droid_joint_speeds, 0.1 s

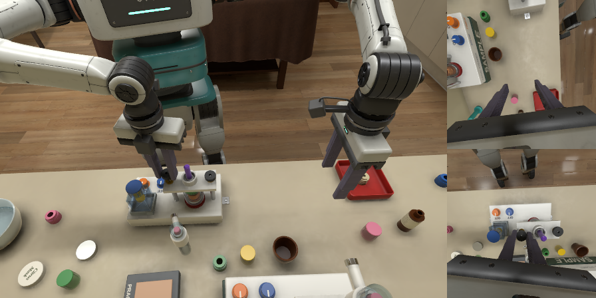R joints 99 18 -104 95 -82 78 -82, 446 -42 179, 0 0 -100, 39 92 0, 27. L joints 104 40 -115 67 106 -80 101, 573 324 197, 0 0 -100, -98 21 0, 72. Torso joints 408. Base. Camera 819 29 663, -64 13 -76, 24 97 -4

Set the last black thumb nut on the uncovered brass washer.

[-0.01, 0.01, -0.01, 0.02, -0.01, -0.01, 0.01, 0.99, 0.00, 0.00, 0.00, 0.00, 0.00, 0.00, 0.00, 0.43, 0.000, 0.000, 0.000, 0.00]
